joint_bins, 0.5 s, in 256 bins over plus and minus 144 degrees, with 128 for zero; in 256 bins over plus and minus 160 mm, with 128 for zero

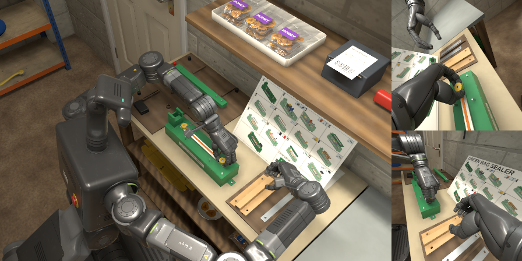R joints 107 65 -84 77 139 -78 -30, 522 -303 950, -28 44 -85, 64 75 17, 35, tips 15 22 124, 21 72 125, 4 72 125, -12 73 122, -28 74 109. L joints 109 13 -86 98 87 -59 16, 460 -123 885, 0 1 -100, -32 95 1, 16, tips 20 -31 124, 24 -63 126, 6 -62 125, -10 -41 57, -22 -41 52. Torso joints 152. Base. Camera -14 -746 2000, 32 55 -77, 86 -51 0

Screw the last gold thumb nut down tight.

128 128 128 128 128 128 128 93 128 128 128 128 128 128 128 128 128 128 128 128 128 128 128 123 118 135 104 151 107 67 0 124 129 128 128 128 128 128 129 128 128 127 127 128 128 128 128 128 128 128
